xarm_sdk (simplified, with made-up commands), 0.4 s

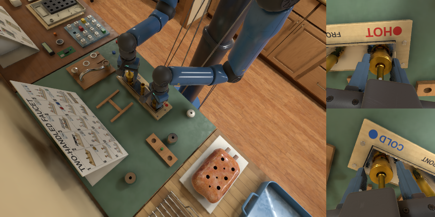R 371 -45 945, 0 0 -100, -78 62 0, 56. L 317 152 946, 0 0 -100, -2 100 0, 39. Base. Camera 555 446 1702, -30 -30 -91, -87 47 13
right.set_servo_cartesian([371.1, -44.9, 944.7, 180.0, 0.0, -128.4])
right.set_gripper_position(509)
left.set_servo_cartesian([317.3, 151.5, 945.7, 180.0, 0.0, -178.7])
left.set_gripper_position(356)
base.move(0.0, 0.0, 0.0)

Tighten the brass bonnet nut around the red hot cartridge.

right.set_servo_cartesian([371.0, -44.9, 944.7, 180.0, -0.1, -128.4])
left.set_servo_cartesian([317.3, 151.6, 945.5, 180.0, -0.1, -179.2])
left.set_gripper_position(511)
base.move(0.2, 0.1, 0.0)
